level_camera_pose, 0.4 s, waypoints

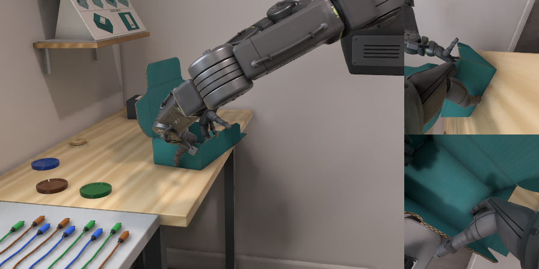R 42 406 1376, 53 79 -30, -69 61 40, 81, tips 41 -25 93, 18 75 106, 1 71 109, -14 83 98, -23 64 91. L -67 417 1215, -27 89 38, -54 18 -82, 25, tips 12 -20 105, 17 -58 106, 4 -58 105, -10 -59 103, -23 -61 92. Base. Camera 1221, -1 28 96, 100 3 0
R511601594553579470431561540081t500500500i500500500m500500500r500500500l500500500 L483604554473589538446518418025t500500500i500500500m500500500r500500500l500500500 B500500500

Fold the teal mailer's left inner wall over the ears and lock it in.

R511603594553580470431561540081i501499501m503509494r498501498 L483605554473589538446518418025
